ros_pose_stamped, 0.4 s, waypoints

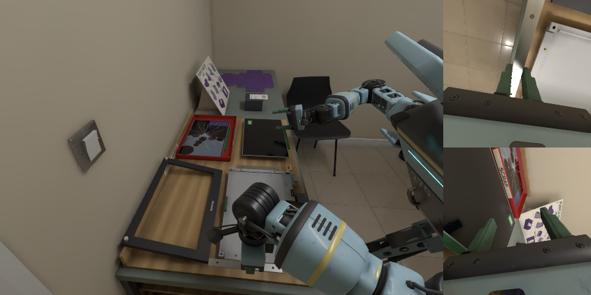R 522 -468 124, 93 -22 -28, 29 0 96, 79. L 649 238 103, 0 1 -100, 0 -100 -1, 18. Base. Camera 679 534 656, 9 -81 -57, -99 -10 -2
right_pose: {position: {x: 0.5222, y: -0.4680, z: 0.1239}, orientation: {x: 0.611, y: 0.517, z: 0.357, w: 0.481}}
right_gripper: {position: 0.0792}
left_pose: {position: {x: 0.6489, y: 0.2378, z: 0.1031}, orientation: {x: -1.000, y: 0.001, z: 0.002, w: 0.004}}
left_gripper: {position: 0.0177}
base: {forward: 0.0000, left: 0.0000, turn_left: 0.000}

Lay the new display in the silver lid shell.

right_pose: {position: {x: 0.4246, y: -0.4627, z: 0.1125}, orientation: {x: 0.543, y: 0.536, z: 0.457, w: 0.457}}
left_pose: {position: {x: 0.6490, y: 0.2379, z: 0.1033}, orientation: {x: -1.000, y: 0.001, z: 0.001, w: 0.004}}
left_gripper: {position: 0.0090}
